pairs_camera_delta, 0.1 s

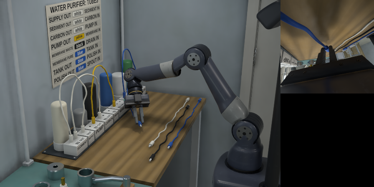R -4 123 1675, 13 91 -40, 98 -6 19, 14. Base. Camera 1526, 0 -94 -34

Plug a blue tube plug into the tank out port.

position x=+4 y=-46 z=+32 rotation rx=+5.2 ry=-4.9 rz=+3.2 grip=-14 | base forward=+0 left=+0 turn_left=+0.0
